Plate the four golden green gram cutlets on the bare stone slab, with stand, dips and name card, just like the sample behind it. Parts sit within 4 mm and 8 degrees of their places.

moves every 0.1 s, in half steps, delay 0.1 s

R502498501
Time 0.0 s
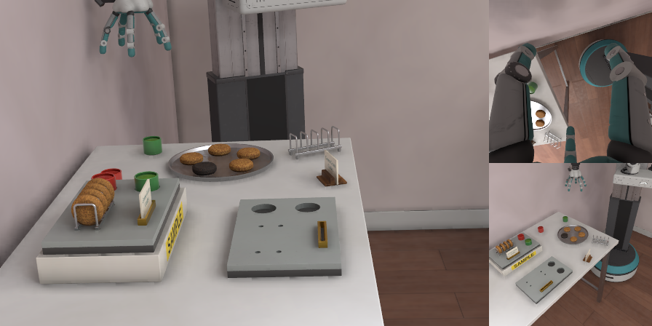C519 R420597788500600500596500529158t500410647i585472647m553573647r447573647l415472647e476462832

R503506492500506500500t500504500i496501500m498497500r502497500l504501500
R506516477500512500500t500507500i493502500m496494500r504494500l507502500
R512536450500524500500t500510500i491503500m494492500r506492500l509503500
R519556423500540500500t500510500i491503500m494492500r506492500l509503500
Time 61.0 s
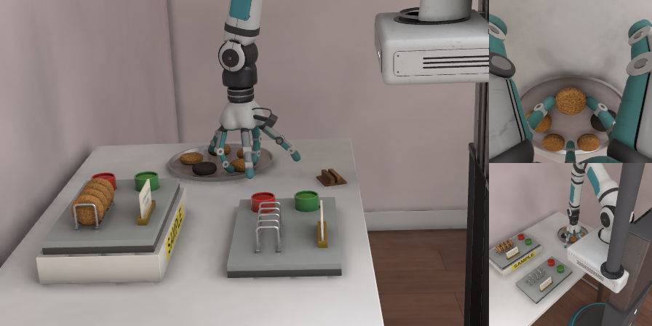C519 R490651691500600500402500521158t500381627i610464631m521528648r432594630l467489648e518491677

R502472497
R505456482502504501500
R507446461500510500500
R512454430500516500500
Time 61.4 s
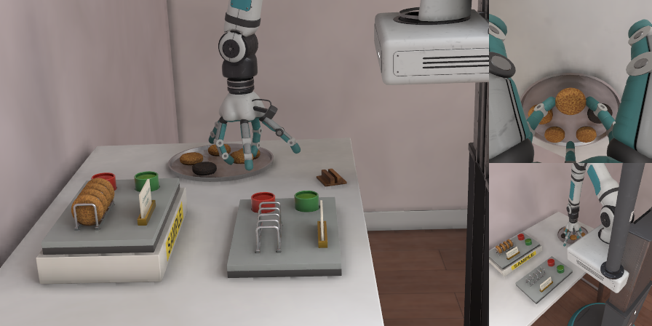C519 R490644688500600500403500524158t500381627i610464631m521528648r431594630l467490647e521487675

R516466404500522500500
R519476389500528500500
R518478383500530500500
R519480382497530501500
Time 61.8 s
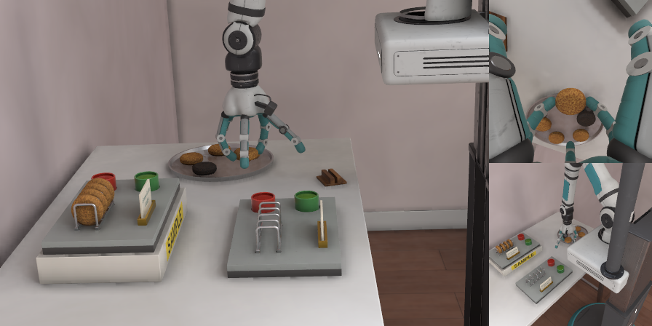C519 R493637668500600501409500541158t500381627i610464631m521528648r431594630l467490647e524478662

R520480380497528501500
R521480381500528500500
R520480380500530500500
R519482382497530501500
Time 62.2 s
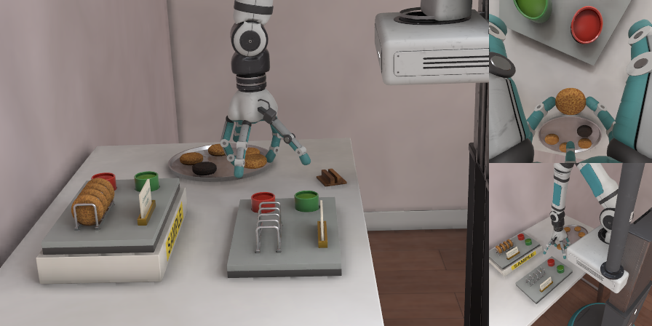C519 R497633642500600501419499559158t500381627i610464631m521528648r431594630l467490647e527474644

R519482382497530501500
R519480382497530501500
R518482383497528501500
R517490395497526501500
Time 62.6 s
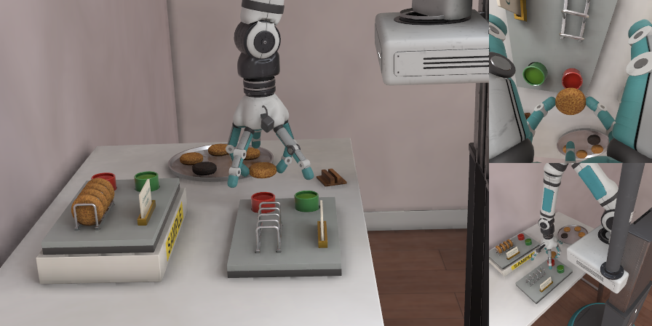C519 R500629616500600501435499576158t500381627i610464631m521528648r431594630l467490647e532471629

R515500411498522499500
R509508441498514499500
R506510470498508499500
R502508489
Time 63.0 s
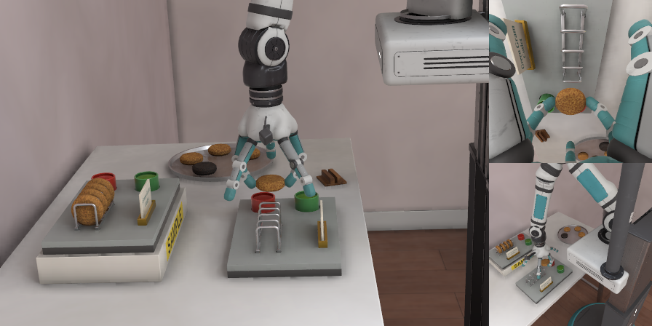C519 R503630599500600501446499584158t500381627i610464631m521528648r431594630l467490647e535472618

hold
hold
hold
R501506503
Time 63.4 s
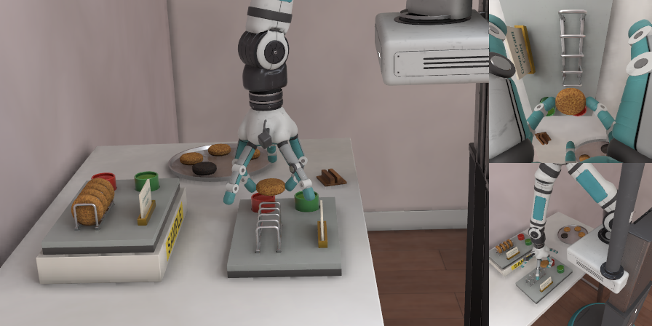C519 R503631598500600500446500584158t500381627i610464631m521528648r431594630l467490647e535473616

R499514502
R499522502507500500500
R499524502517500500500
R499524497524498500500
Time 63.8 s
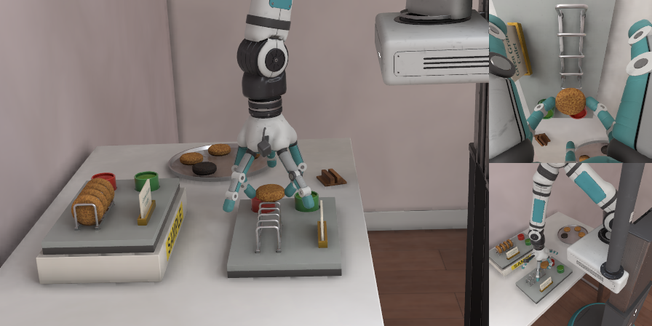C519 R502635598501600504446497584158t500381627i610464631m521528648r431594630l467490647e533476615

R501522496527500499500
R500520493524500500500
R500518490522500500500
R501514488516500501500
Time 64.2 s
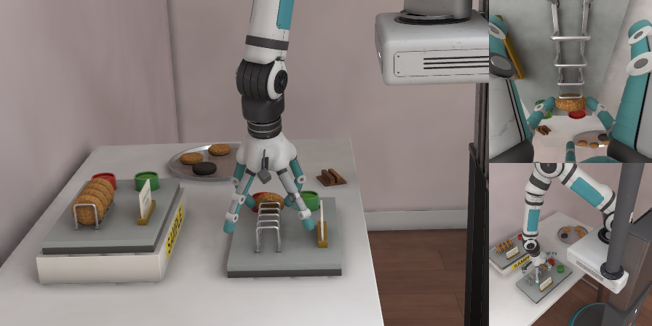C519 R502640597501597523446482582158t500381627i610464631m521528648r431594630l467490647e530482606

R501510491510500500500
R503500502
R504486512496500499500
R503458514484500501500
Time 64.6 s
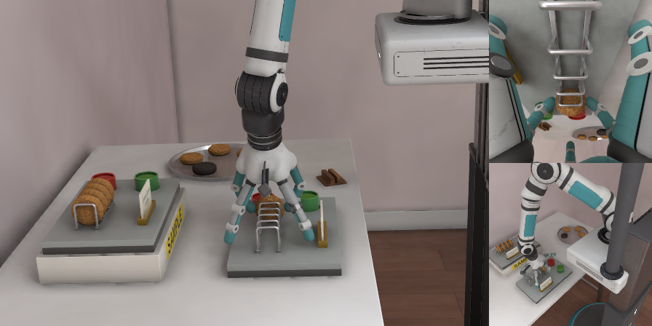C519 R502641597502596529446477581158t500381627i610464631m521528648r431594630l467490647e530486601

R504434512477500501500
R502424504474500502500
R501430491474500502500
R499458466483500500500
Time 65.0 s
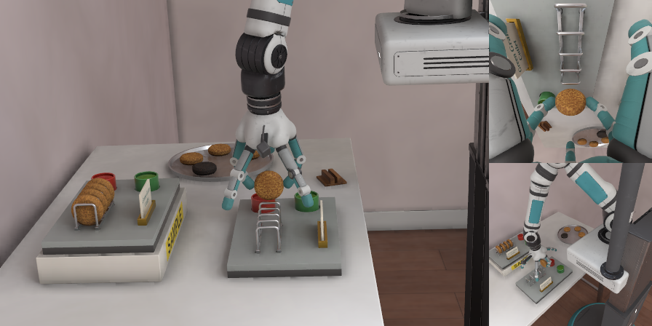C519 R502628597500599513446490584158t500381627i610464631m521528648r431594630l467490647e536474612

R498486443493500500500
R497502430
R497506427
R498508428
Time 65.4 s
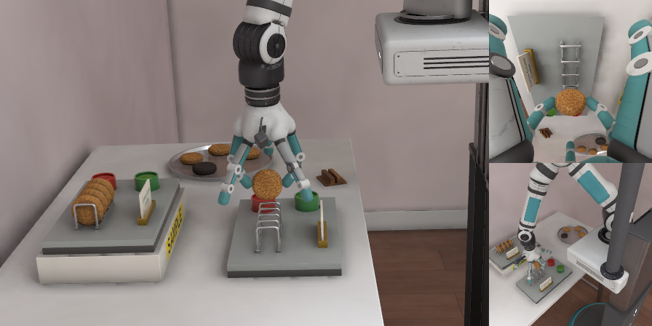C519 R501625585500600507446494584158t500381627i610464631m521528648r431594630l467490647e540472611

R500506430
R500506444
R500504458
R499500480
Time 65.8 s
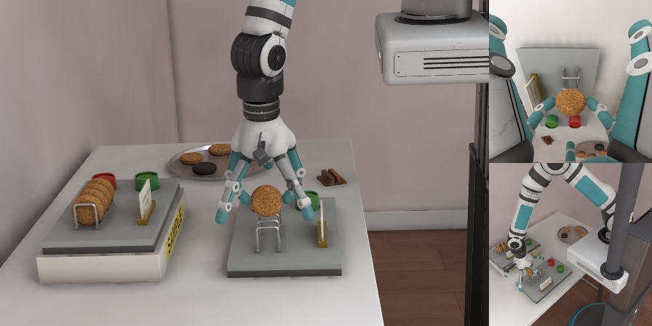C519 R500627571500600508446494584158t500381627i610464631m521528648r431594630l467490647e539477603

hold
hold
hold
hold
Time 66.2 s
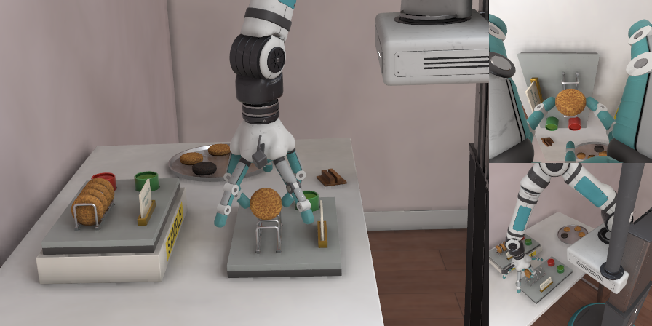C519 R500627569500600507446494584158t500381627i610464631m521528648r431594630l467490647e539478602

hold
R503504499506500499500
R503514499513500499500
R503528499513500499500
R502540501509500501500
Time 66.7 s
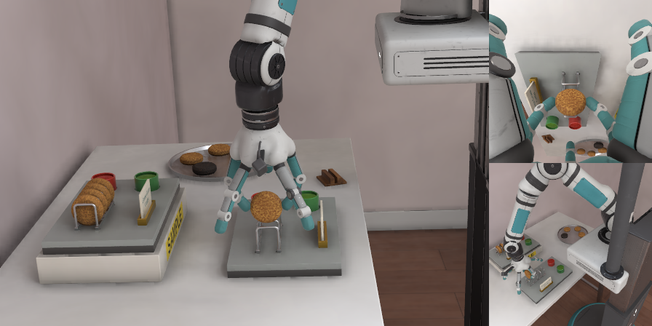C519 R500629569501599513446490584158t500381627i610464631m521528648r431594630l467490647e538480600

R503544502
R502542501
R502530504
R502518504
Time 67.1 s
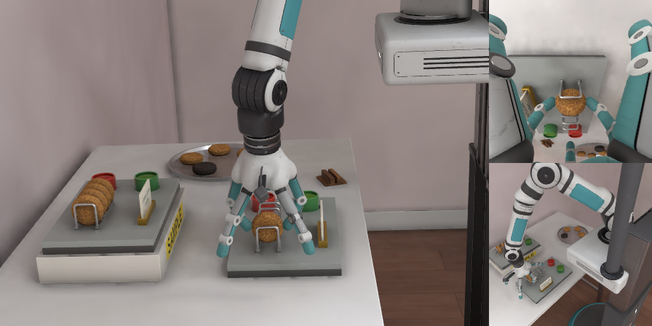C519 R500639569501599516446487583158t500381627i610464631m521528648r431594630l467490647e535487595

R502506501
hold
hold
hold
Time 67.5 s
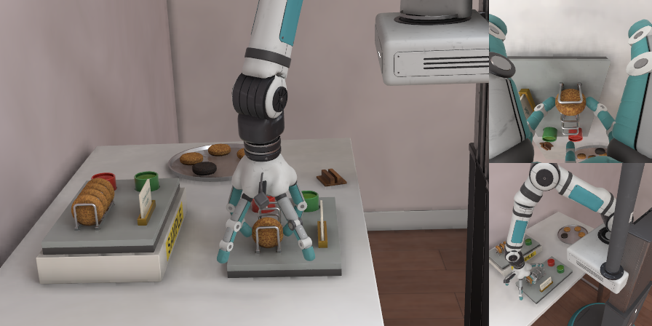C519 R500641569500599516446487583158t500381627i610464631m521528648r431594630l467490647e534489594

Rm502502500l497499500
hold
Rm501502499
Rm502503499l497499499
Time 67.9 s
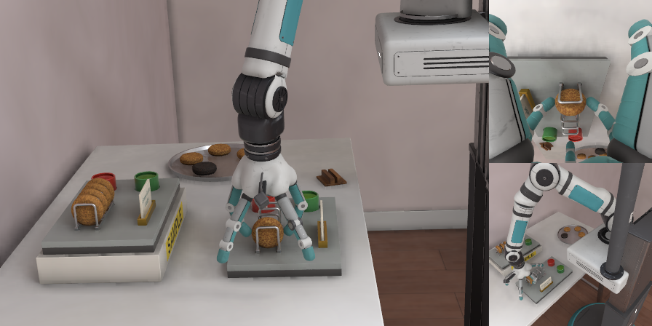C519 R500641569500599515446487583158t500381627i610464631m522530648r431594630l465489648e534489594

Rm502504500l496499500
Rm503504501
Rm503504500l496498500
hold
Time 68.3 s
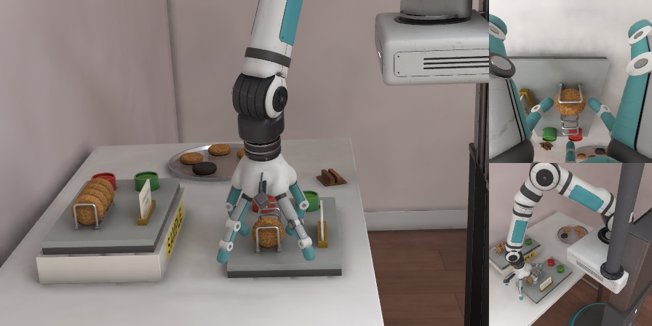C519 R500641569500599515446487583158t500381627i610464631m524534647r431594630l461488647e534489594

Rl497499499
hold
hold
R503486502l499499500
R502468504
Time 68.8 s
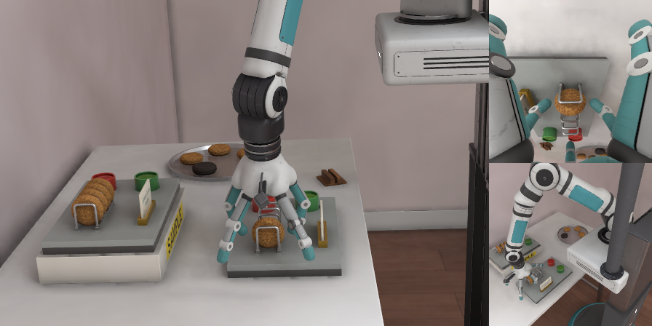C519 R500641569500599515446487583158t500381627i610464631m526536647r431594630l458487646e534489594

R500448510
R497436525
R493448556498500499500
R487468589
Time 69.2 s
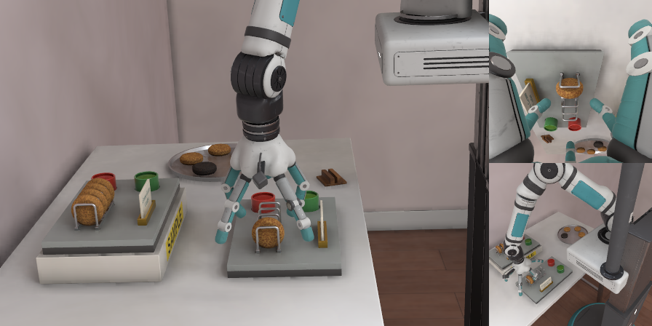C519 R500631571500599515446487583158t500381627i610464631m526536647r431594630l458486646e537482599

R481486611497500501500
R479494622497500501500
R480502627497500501500
R480506627497500501500
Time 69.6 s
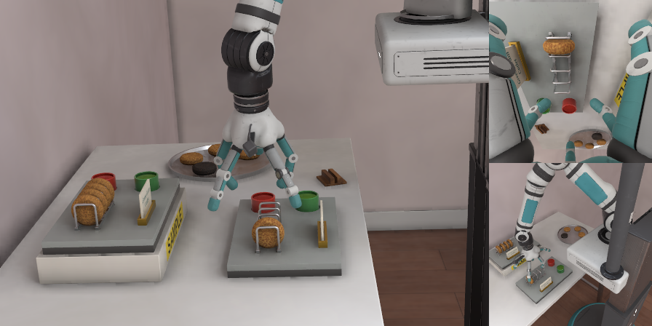C519 R496627593501599513446489584158t500381627i610464631m526536647r431594630l458486646e535475612

R480508627497500501500
R479510629497500501500
R479512629497500501500
R480512627497500501500
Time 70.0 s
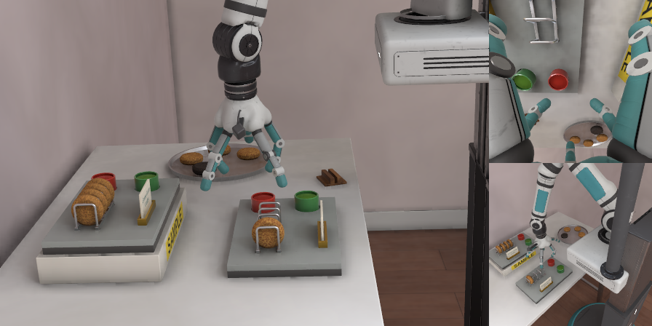C519 R491629620501600510446492584158t500381627i610464631m526536647r431594630l458486647e530473627

R480512627
R480512627499500502500
R478510626497500501500
R477510628497500501500
